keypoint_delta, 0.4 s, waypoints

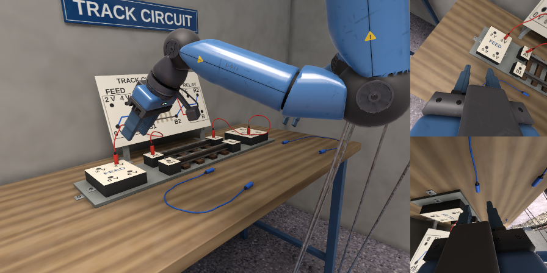R 376 247 1126, -42 85 -31, 64 3 -77, 38. L -168 132 573, -57 76 30, 46 0 89, 38. Base. Camera 342, -1 26 97, 100 4 0

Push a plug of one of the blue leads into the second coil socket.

R503534502495495497491492494 L499500499 B500500500
